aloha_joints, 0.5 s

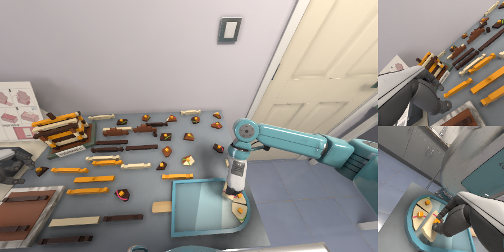R joints 65 46 -76 116 103 -91 -90, 295 -166 73, 0 0 -100, -92 38 0, 3, tips 15 33 125, 16 58 126, 7 43 69. L joints 29 120 -56 121 76 -15 34, 361 510 152, 0 0 -100, -100 -8 0, 18, tips 15 -24 124, 16 -69 125, 6 -44 75. Torso joints 296. Base. Head -4 46. Camera 153 -6 551, 69 -5 -72, -7 -100 0
[0.506, 2.092, -0.980, 2.106, 1.331, -0.267, 0.593, 0.18, 0.015, -0.024, 0.124, 0.016, -0.069, 0.125, 0.006, -0.044, 0.075, 1.135, 0.806, -1.322, 2.028, 1.796, -1.584, -1.570, 0.03, 0.015, 0.033, 0.125, 0.016, 0.058, 0.126, 0.007, 0.043, 0.069, 0.296, 0.000, 0.000, 0.000, -0.071, 0.807]

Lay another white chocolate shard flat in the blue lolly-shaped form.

[0.506, 2.092, -0.980, 2.106, 1.331, -0.267, 0.593, 0.18, 0.015, -0.024, 0.124, 0.015, -0.069, 0.125, 0.006, -0.044, 0.075, 1.134, 0.800, -1.327, 2.026, 1.790, -1.591, -1.573, 0.00, 0.016, 0.037, 0.124, 0.016, 0.053, 0.124, 0.007, 0.043, 0.069, 0.296, 0.000, 0.000, 0.000, -0.070, 0.807]
